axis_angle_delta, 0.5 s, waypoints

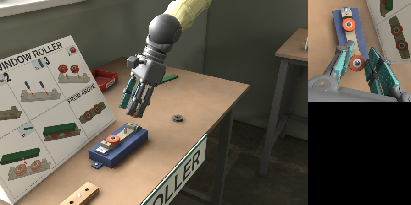R 731 122 104, 26 36 -89, 82 -57 1, 34. Camera 339 822 523, 37 -81 -45, -91 -42 1

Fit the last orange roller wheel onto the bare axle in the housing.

position: 0.8 5.0 -0.8; rotation: 0.05 0.01 1.00 7.2; gripper: 0.0
